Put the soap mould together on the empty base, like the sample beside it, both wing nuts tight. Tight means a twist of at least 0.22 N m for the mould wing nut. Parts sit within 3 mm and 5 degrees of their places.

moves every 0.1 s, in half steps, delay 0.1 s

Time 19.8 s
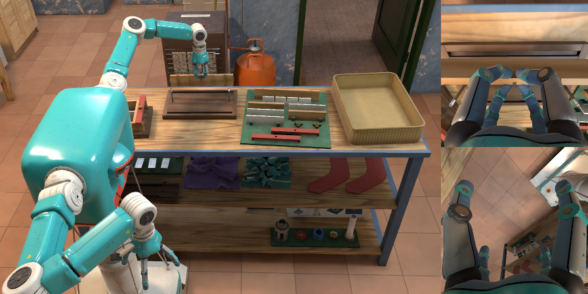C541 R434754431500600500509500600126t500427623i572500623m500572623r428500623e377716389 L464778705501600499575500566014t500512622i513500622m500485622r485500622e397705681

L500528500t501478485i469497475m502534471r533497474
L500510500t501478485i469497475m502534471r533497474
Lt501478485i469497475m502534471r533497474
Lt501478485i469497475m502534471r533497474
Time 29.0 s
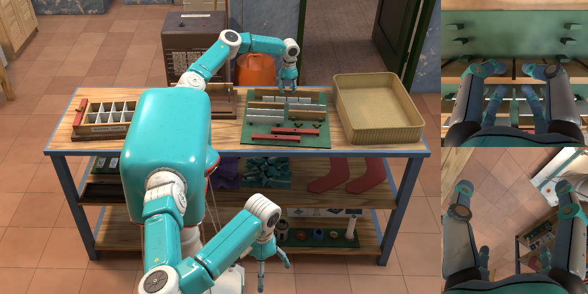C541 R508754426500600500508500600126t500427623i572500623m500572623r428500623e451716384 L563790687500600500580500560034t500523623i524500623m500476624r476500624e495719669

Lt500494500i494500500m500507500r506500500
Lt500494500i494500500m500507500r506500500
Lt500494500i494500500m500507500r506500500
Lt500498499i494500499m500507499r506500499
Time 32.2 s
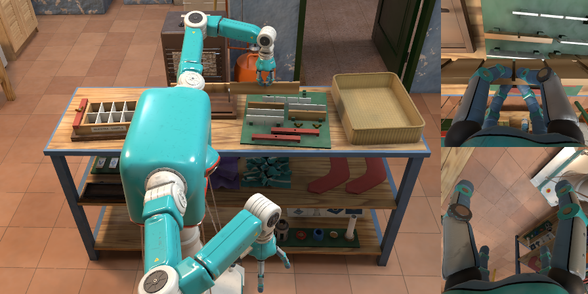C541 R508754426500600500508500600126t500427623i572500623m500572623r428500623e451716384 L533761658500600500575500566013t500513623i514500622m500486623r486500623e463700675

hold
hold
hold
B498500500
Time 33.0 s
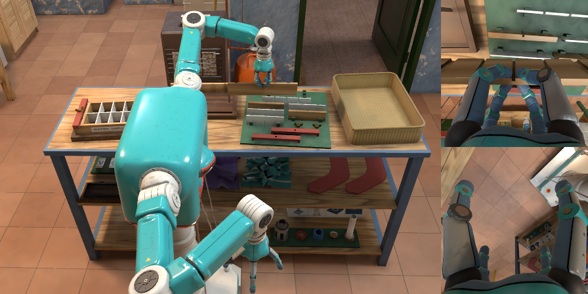C541 R499754426499600500509500600126t500427623i572500623m500572623r428500623e440716385 L526761658500600500576500566013t500513623i514500622m500486623r486500623e455700675

B448498506
B442498506
B437498506
B435498505
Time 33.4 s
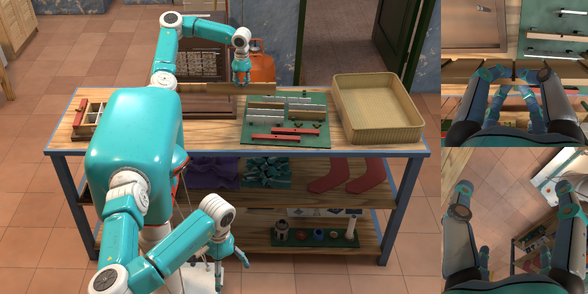C541 R478754428499600500509500600126t500427623i572500623m500572623r428500623e423716386 L505761660500600500575500566013t500513623i514500622m500486623r486500623e437700677

B435498504
B438498503
B444498502
B451498501
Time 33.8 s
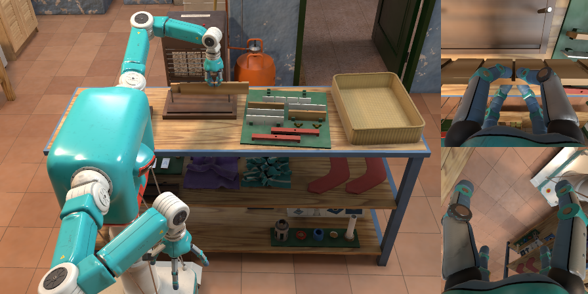C541 R448754430500600500508500600126t500427623i572500623m500572623r428500623e391716389 L473761663500600500575499566013t500513623i514500622m500486623r486500623e403700679

B460498500
B471498499
B483498498
hold
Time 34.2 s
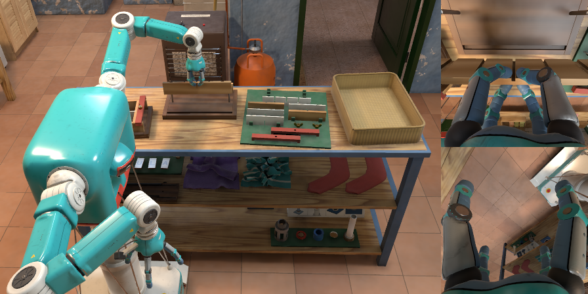C541 R435754432500600500507500600126t500427623i572500623m500572623r428500623e380716389 L459761664501600500574499567013t500513623i514500622m500486623r486500623e390700680

hold
hold
L498496501
hold
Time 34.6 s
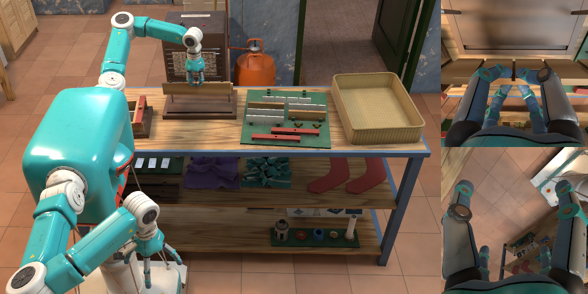C541 R435754432500600500507500600126t500427623i572500623m500572623r428500623e378716390 L459761664500600500575500567013t500513623i514500622m500486623r486500623e389700680

hold
hold
hold
hold
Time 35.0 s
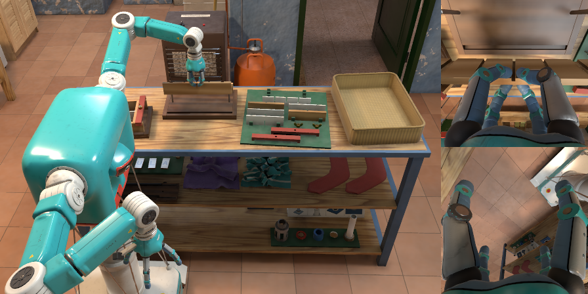C541 R435754431500600500508500600126t500427623i572500623m500572623r428500623e378716390 L460761664500600500575500566013t500513623i514500622m500486623r486500623e389700680

hold
L500512500 B500500500
L500530500
L500550498498500500500
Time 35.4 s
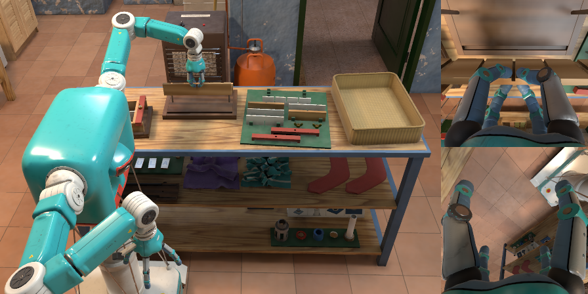C541 R435754431500600500508500600126t500427623i572500623m500572623r428500623e378716390 L460763664500600500575500566013t500513623i514500622m500486623r486500623e389700680

L500564498
L502568499499500498500
L502566499
L500552498
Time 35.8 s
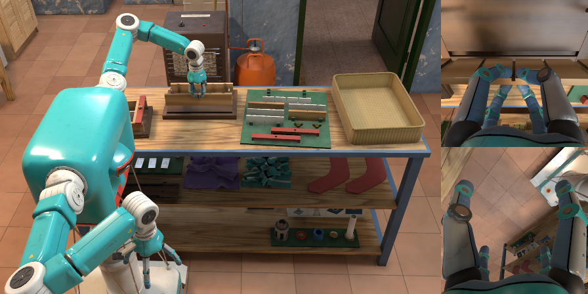C541 R435754431500600500508500600126t500427623i572500623m500572623r428500623e378716390 L461777664501600499575500566013t500513623i514500622m500486623r486500623e392702681

L500534498t500476483i467501473
L500514500
hold
L498496500
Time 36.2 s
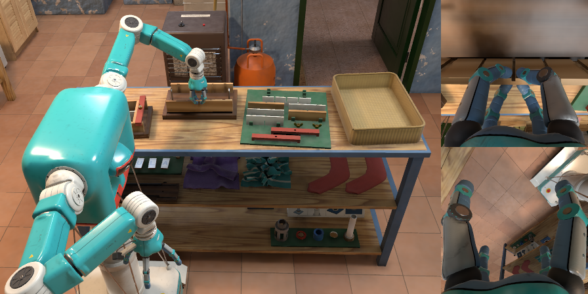C541 R435754431500600500508500600126t500427623i572500623m500572623r428500623e378716390 L461784664501600499575500566013t500513622i514500622m500486623r486500623e395704681

hold
hold
hold
L498496501
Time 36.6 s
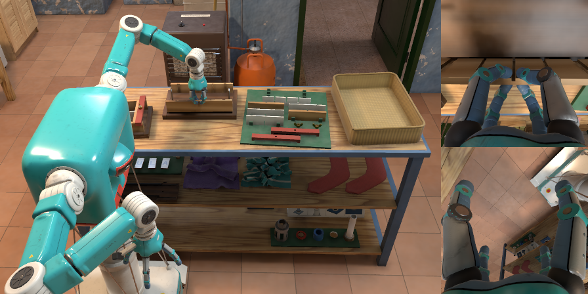C541 R435754431500600500508500600126t500427623i572500623m500572623r428500623e378716390 L461784664501600499575500566013t500513622i514500622m500486623r486500623e395704681

hold
L498496500
L498496500
L498496500
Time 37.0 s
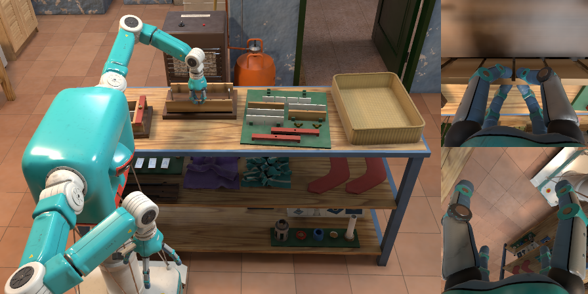C541 R435754431500600500508500600126t500427623i572500623m500572623r428500623e378716390 L461784664501600499575500566013t500513622i514500622m500486623r486500623e394704681

hold
L500498500498500500500
L500502498
L500506498498500501500
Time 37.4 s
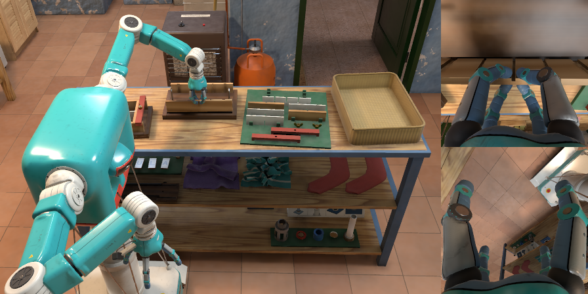C541 R435754431500600500508500600126t500427623i572500623m500572623r428500623e378716390 L461785663501600498575500566013t500513622i514500622m500486623r486500623e394704681

L500506500
L498504501
L494502501
L494502499
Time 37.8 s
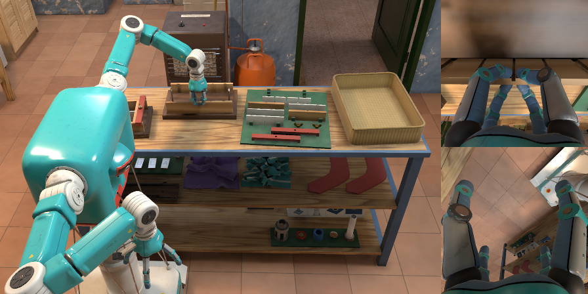C541 R435754431500600500508500600126t500427623i572500623m500572623r428500623e378716390 L461786663501600497575501566013t500513622i514500622m500486623r486500623e395704681

L498504500500500502500
L500506500
L502510500500500502500
L500508498
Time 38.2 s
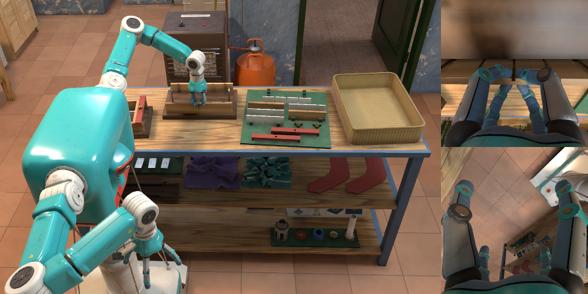C541 R435754432500600500508500600126t500427623i572500623m500572623r428500623e378716390 L460788663500600497575502566013t500513622i514500622m500486623r486500623e396705681

hold
hold
L498500500t500481488i473501481m500528480r527501481
Lt500493497i490500495m500511495r510500495
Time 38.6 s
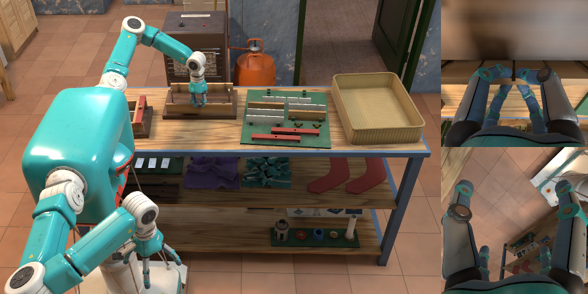C541 R435754431500600500508500600126t500427623i572500623m500572623r428500623e378716390 L461789663499600497575502566013t500513622i514500622m500486623r486500623e396705681

Lt500501500i501500500m500499500r499500500
Lt500502500i502500500m500498500r498500500
Lt500503500i503500500m500497500r497500500
Lt500503500i504500500m500496500r496500500
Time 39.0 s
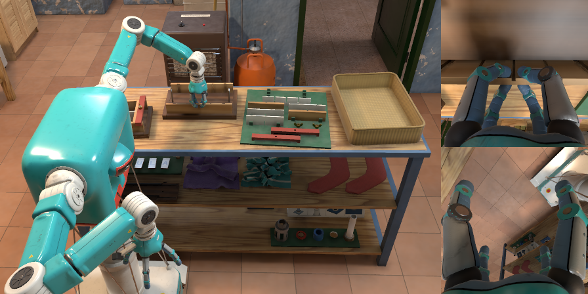C541 R435754431500600500508500600126t500427623i572500623m500572623r428500623e378716390 L461789663499600497575502566018t500516623i516500623m500484624r484500623e396705681

Lt500508500i508500500m500491499r492500500
Lt500509499i508500500
Lt500505500i505500500m500495500r495500500
Lr498500500
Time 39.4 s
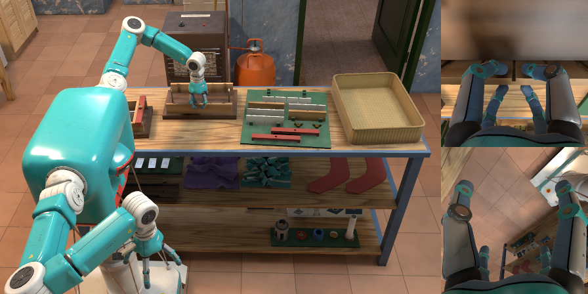C541 R435754431500600500508500600126t500427623i572500623m500572623r428500623e378716390 L460789663499600497575502566035t500525623i524500623m500476623r477500623e396705681

L500494500
L500480500
L500462500
L504438501
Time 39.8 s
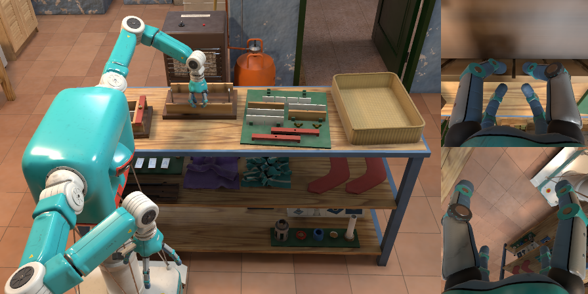C541 R435754431500600500508500600126t500427623i572500623m500572623r428500623e378716390 L461787663499600497575502566035t500524623i524500623m500476623r476500623e396705681

L510422500
L533432502
L558452506502502500500
L583476508502504500500
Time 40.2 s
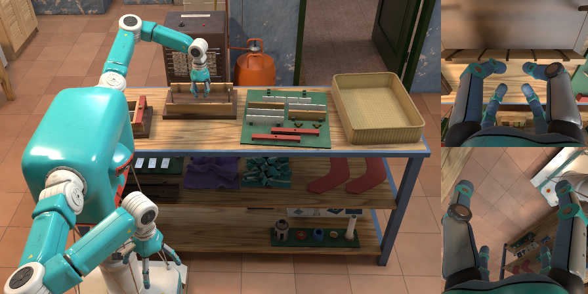C541 R435754431500600500508500600126t500427623i572500623m500572623r428500623e378716390 L466772664500600497575502566035t500524623i524500623m500476623r476500623e395703680

L597492509502506500500e586528484
L601500508502506500500e593528475
L600500510502506499500e592524467
L597500509
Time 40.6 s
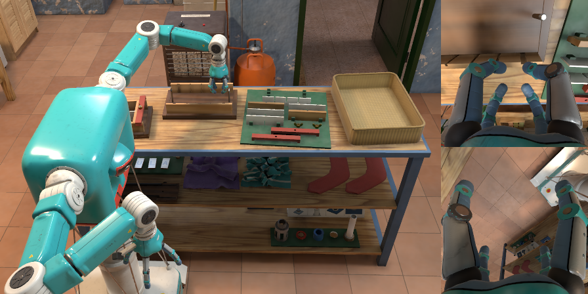C541 R435754431500600500508500600126t500427623i572500623m500572623r428500623e378715390 L487771665499600499578502563035t500524623i524500623m500476623r476500623e413708677

L588498509502504499500
L568498506
L546498505500502498500
L520498503
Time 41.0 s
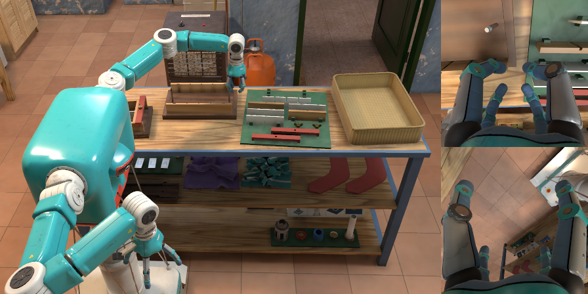C541 R435754431500600500508500600126t500427623i572500623m500572623r428500623e378716390 L504771667499600500579501561035t500524623i524500623m500476623r476500623e431714668

hold
L500496502
hold
hold
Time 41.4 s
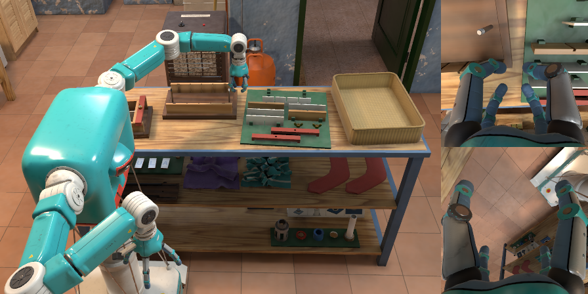C541 R435754431500600500508500600126t500427623i572500623m500572623r428500623e378716390 L506771667500600500580500561035t500524623i524500623m500476623r476500623e433714666

B501500500
B509500500
B523500500
B537500501
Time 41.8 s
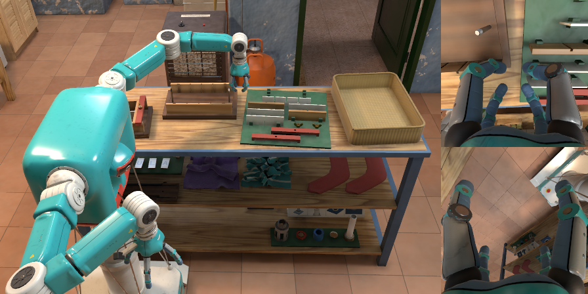C541 R439753431500600500508500600126t500427623i572500623m500572623r428500623e383716389 L510770667500600500580500561035t500524623i524500623m500476623r476500623e438714666

B547500501
B550500501
B547500502
B538500502
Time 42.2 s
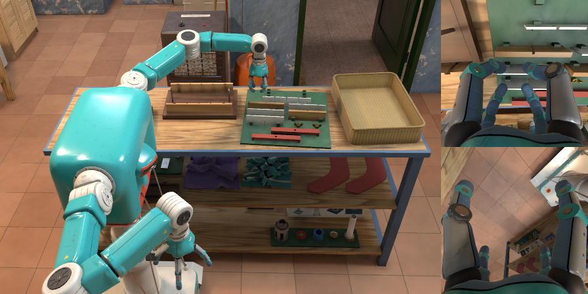C541 R458754430499600500508500600126t500427623i572500623m500572623r428500623e398716388 L529771665500600500580500561035t500524623i524500623m500476623r476500623e454714664

B523500502
hold
L489492502
hold
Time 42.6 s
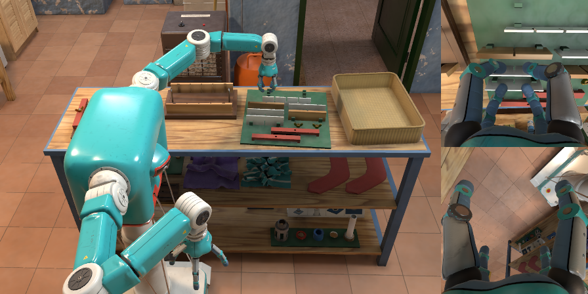C541 R466754430500600500508500600126t500427623i572500623m500572623r428500623e409715387 L536771665500600500579500561035t500524623i524500623m500476623r476500623e464714664

hold
hold
hold
hold
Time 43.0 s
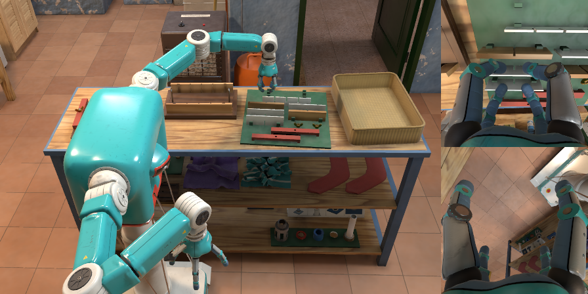C541 R467754429500600500508500600126t500427623i572500623m500572623r428500623e409716387 L537771665500600500579500561035t500524623i524500623m500476623r476500623e464714664

hold
hold
L498514500
L498532500
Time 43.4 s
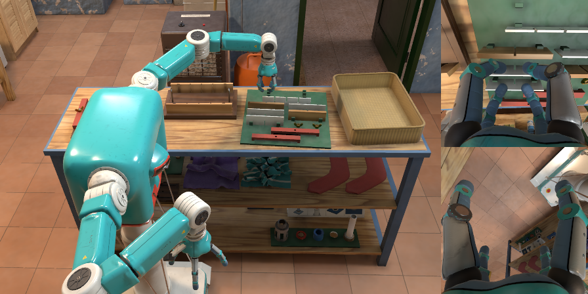C541 R466754429500600500507500600126t500427623i572500623m500572623r428500623e409716387 L536772665500600500579500561035t500524623i524500623m500476623r476500623e464715664

L500556502500502500500
L500570502
L498568500
L498556500
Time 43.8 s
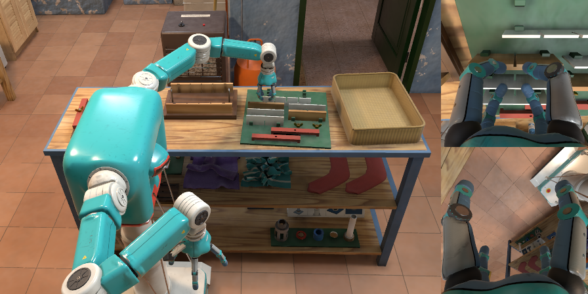C541 R466754430500600500507500600126t500427623i572500623m500572623r428500623e409716387 L536785665500600500580500560035t500524623i524500623m500476623r476500623e464719664

L500540502
L500526500
L498512500
hold
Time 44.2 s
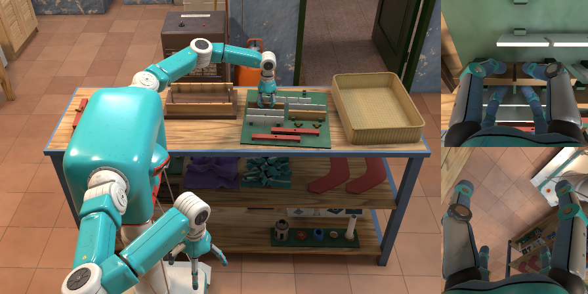C541 R466754429500600500508500600126t500427623i572500623m500572623r428500623e409716387 L537793665500600500580500560035t500524623i524500623m500476623r476500623e465724663

hold
hold
Lt500496500i497500500m500504500r504500500
Lt500495500i496500500m500505500r505500500
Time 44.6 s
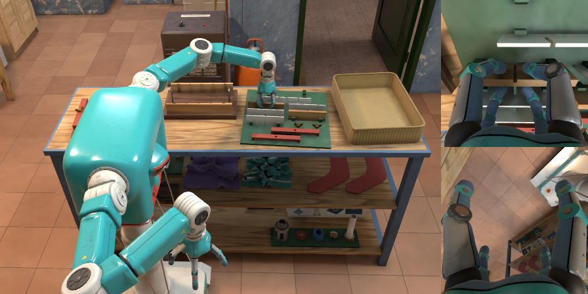C541 R466754429500600500508500600126t500427623i572500623m500572623r428500623e409716387 L536793665500600500580500560034t500523623i524500623m500476623r477500623e465724663

Lt500495500m500505500
Lt500495500i496500500m500505500r505500500
Lt500495500i496500500m500505500r505500500
Lt500495500i496500501m500506500r505500500
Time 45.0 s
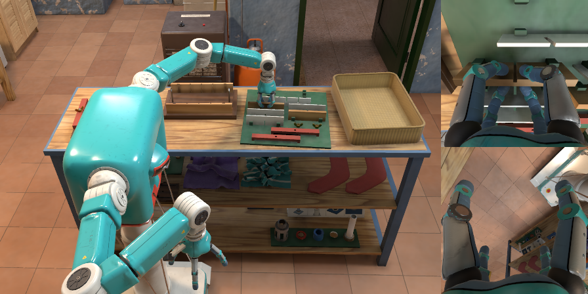C541 R466754429500600500507500600126t500427623i572500623m500572623r428500623e409716387 L536793665500600500580500560023t500518623i520500623m500481623r482500623e465724663

Lt500495500i496500501m500506500r505500500
Lt500500499i495500500m500501499r500500499
Lt500501499i494500499r500500499
Lt500492497i491500496m500511495r510500496
Lt500482491i479500487m500525486r524500487
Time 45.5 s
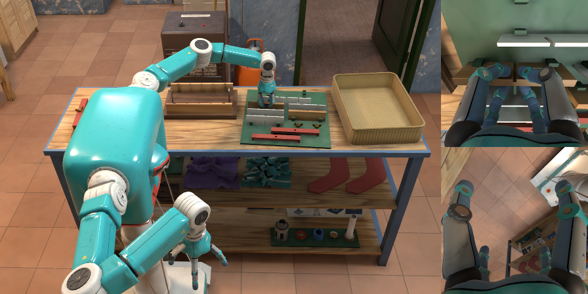C541 R466754429500600500507500600126t500427623i572500623m500572623r428500623e409716387 L536793665500600500580500560020t500516623i516500624m500483624r483500623e465724663

Lt500474484i469500476m500535475r534500475
L500496500t500474482i466500473m500536472r535500472
L500484500i467500474
L500468500
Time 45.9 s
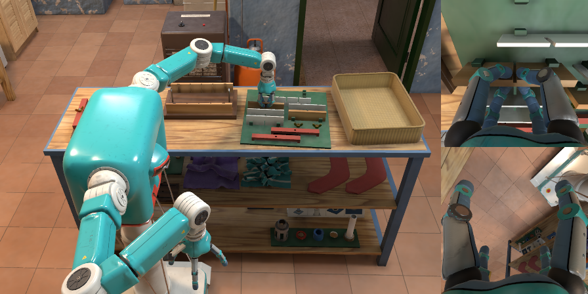C541 R466754429500600500507500600126t500427623i572500623m500572623r428500623e409716387 L536793665500600500580500560013t500513623i514500623m500486623r486500623e465724663

L498456500
L498448500
L498430500
L496412501500496500500
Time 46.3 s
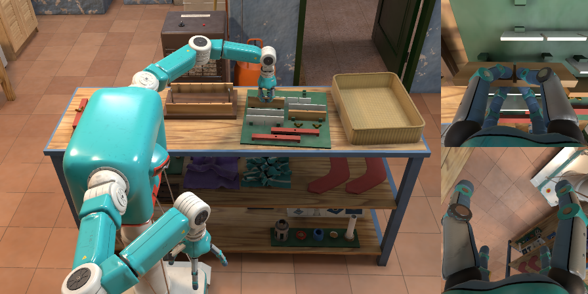C541 R466754430500600500508500600126t500427623i572500623m500572623r428500623e409716387 L536785665500600500580500560013t500513623i514500623m500486623r486500623e464720664

L482408506500484500500
L467420510500470500500
L453446517500454500500
L441472521500444500500
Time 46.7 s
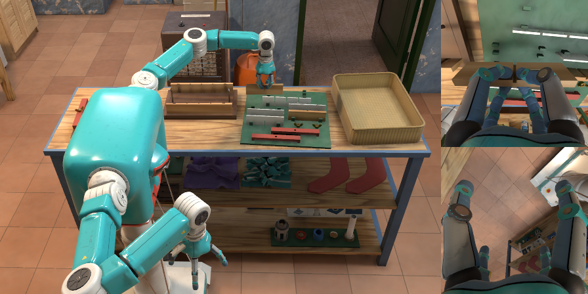C541 R466754429500600500508500600126t500427623i572500623m500572623r428500623e409716387 L533767667500600500572500569013t500513623i514500623m500486623r486500623e460712666

L437488522500438500500
L437494522500436500500
L437496522500436500500
L437498522500436500500
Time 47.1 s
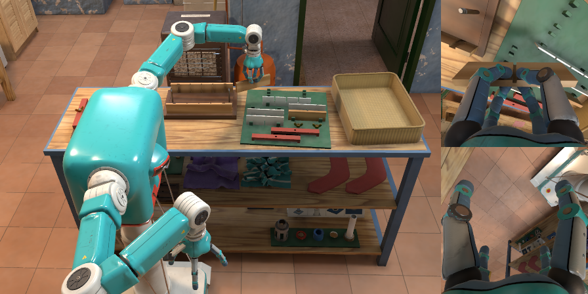C541 R466754429500600500507500600126t500427623i572500623m500572623r428500623e409716387 L520764671500600500535500594013t500513623i514500623m500486623r486500623e447708673

L437498522500436500500
L437498522500436500500
L435496521500438500500
L435496521500438500500
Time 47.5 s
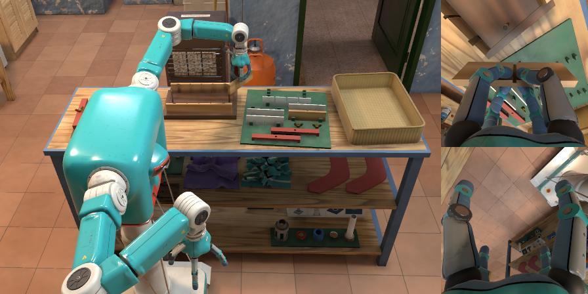C541 R466754429500600500507500600126t500427623i572500623m500572623r428500623e409716387 L505764677500600500481500598013t500513623i514500623m500486623r486500623e430704678

L439496522500438500500
L443498521500442500500
L457498516500456500500
L471498509500472502500m499535472
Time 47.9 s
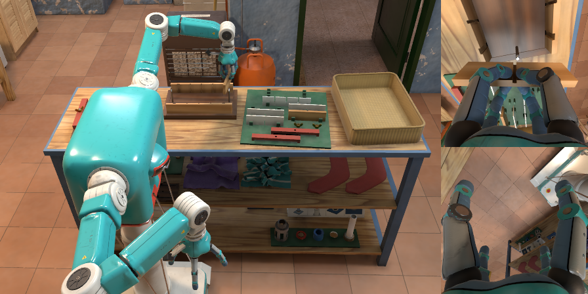C541 R466754429500600500508500600126t500427623i572500623m500572623r428500623e409716387 L494764681501600500445500583013t500513623i514500623m500486623r486500623e421701678

L485496504500486502500m499535472
Lm499535472
Lm499535472
Lm499535472
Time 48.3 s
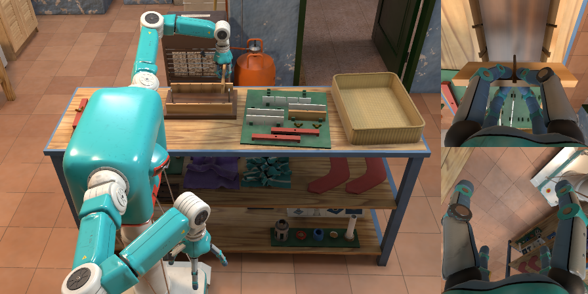C541 R466754429500600500508500600126t500427623i572500623m500572623r428500623e409716387 L489764682500600500434500575013t500513623i514500623m500486623r486500623e418699678

Lm499535472
Lm498535472
L500498500m498535472
Lm498535472
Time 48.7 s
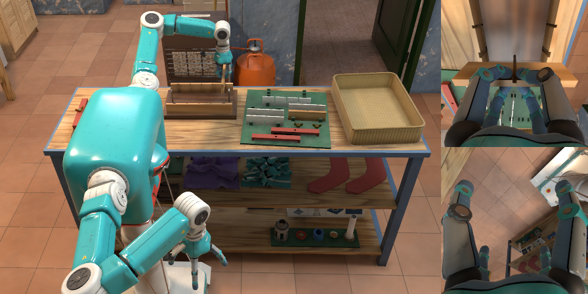C541 R466754429500600500508500600126t500427623i572500623m500572623r428500623e409716387 L489764682500600500434500575013t500513623i514500623m500486623r486500623e418700678

L500498500m498535472
Lm498535472
L500498500500498498500m498535472
Lm498535472
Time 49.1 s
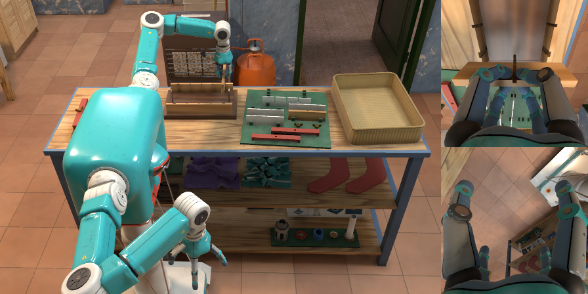C541 R466754429500600500508500600126t500427623i572500623m500572623r428500623e409716387 L490764682500600500434500575013t500513623i514500623m500486623r486500623e418700678

L498510500t499476483m498535472
L498532500499498498500t499476483m498535472
L498548500t499476483m498535472
L498550500500498498500t499476483m498535472
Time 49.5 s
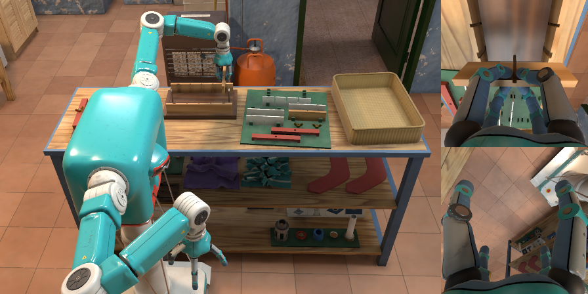C541 R466754429500600500508500600126t500427623i572500623m500572623r428500623e409716387 L490768682501600500433501574013t500513623i514500623m500486623r486500623e418700678

L500538500t499476483m498535472
Lt499476483m498535472
L498502500t499476483m498535472
Lt499476483m498535472
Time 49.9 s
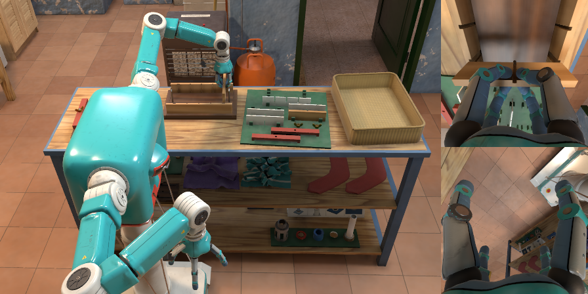C541 R466754429500600500508500600126t500427623i572500623m500572623r428500623e409716387 L490776682502600500432502574013t500513622i514500623m500486623r486500623e419701678

Lt499476483m498535472
Lt499476483m498535472
L498500501498502500500t499476483m498535472
L498504501t499476483m498535472r535499472
